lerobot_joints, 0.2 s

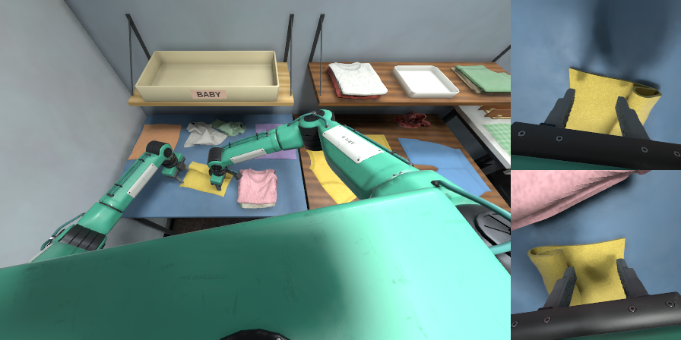R joints 66 4 -110 77 70 -59 14, 509 86 53, 1 10 -99, -92 40 3, 58. L joints 30 33 -43 81 49 -84 -85, 583 267 53, -2 -10 -99, 92 -40 2, 58. Torso joints 793. Base. Camera 121 -10 807, 49 -9 -87, -18 -98 0
{"right_j1.pos": 66.3, "right_j2.pos": 4.3, "right_j3.pos": -110.0, "right_j4.pos": 76.7, "right_j5.pos": 70.2, "right_j6.pos": -59.0, "right_j7.pos": 14.3, "right_grip.pos": 52, "left_j1.pos": 30.2, "left_j2.pos": 32.6, "left_j3.pos": -43.4, "left_j4.pos": 81.1, "left_j5.pos": 48.6, "left_j6.pos": -84.1, "left_j7.pos": -84.7, "left_grip.pos": 53, "t1.pos": 792.7, "forward.pos": 0.0, "left.pos": 0.0, "turn_left.pos": 0.0}

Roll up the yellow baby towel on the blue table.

{"right_j1.pos": 66.1, "right_j2.pos": 5.8, "right_j3.pos": -107.2, "right_j4.pos": 72.3, "right_j5.pos": 75.6, "right_j6.pos": -58.8, "right_j7.pos": 6.8, "right_grip.pos": 49, "left_j1.pos": 36.2, "left_j2.pos": 27.0, "left_j3.pos": -45.6, "left_j4.pos": 72.3, "left_j5.pos": 48.8, "left_j6.pos": -87.8, "left_j7.pos": -86.8, "left_grip.pos": 50, "t1.pos": 792.7, "forward.pos": 0.0, "left.pos": -0.2, "turn_left.pos": 0.0}
